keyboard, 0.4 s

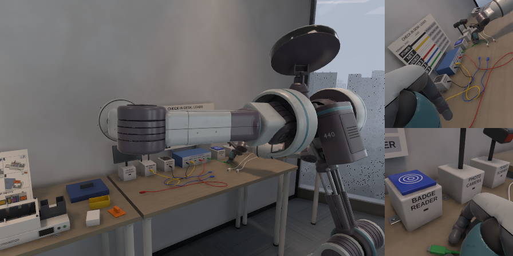R 283 623 1856, -46 87 18, 34 -1 94, 9, tips 24 37 133, 26 79 135, 9 54 92. L -242 338 1128, 0 98 19, -31 18 -94, 10, tips 22 -37 154, 23 -79 155, 9 -55 93. Base. Camera 1425, 0 18 98, 100 0 0

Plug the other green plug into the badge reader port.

R> f2 L> x1
